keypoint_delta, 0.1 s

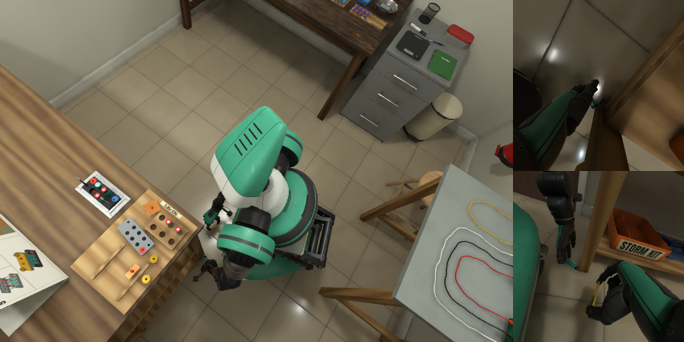R -30 1626 326, 19 95 -24, -77 0 -63, 29, tips 16 17 124, 16 77 126, 7 45 63, -10 43 56, -22 42 51. L -98 1708 152, -52 54 66, -35 -84 41, 28, tips 55 -104 74, 27 -140 101, 4 -154 101, -18 -145 98, -40 -123 85. Base. Camera 1798, 13 91 39, 99 -14 0

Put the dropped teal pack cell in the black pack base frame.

R500500500488500491512500510t502527494i502473494m500500500r500500500l500500500 L504499503494504493492496498t501500501i500497496m500502502r500500500l500500501 B500500500
